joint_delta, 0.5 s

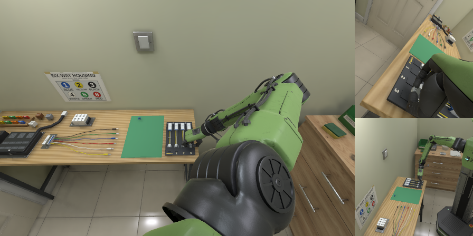R joints -58 81 92 20 52, 278 -447 828, 7 3 -100, 81 58 7, 2, tips 18 34 106, 18 58 108, 7 45 63, -10 43 56. Torso joints 769. Head -55 48. Camera 95 -65 1522, 38 -55 -74, -82 -57 0

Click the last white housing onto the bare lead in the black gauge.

R498499497509498498t500506497i501494497m500500500r500500500 T490
